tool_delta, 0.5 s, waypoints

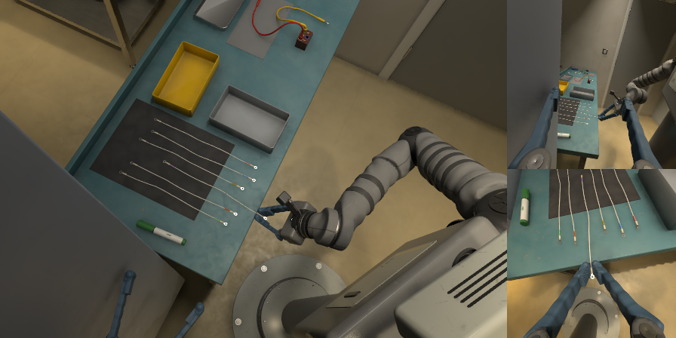R 110 1071 240, -55 78 28, 46 0 89, 3. L -100 783 30, 40 7 92, 92 -1 -40, 124. Camera 1075, 8 94 33, 100 -8 0

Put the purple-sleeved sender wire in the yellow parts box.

R642501407499498519497
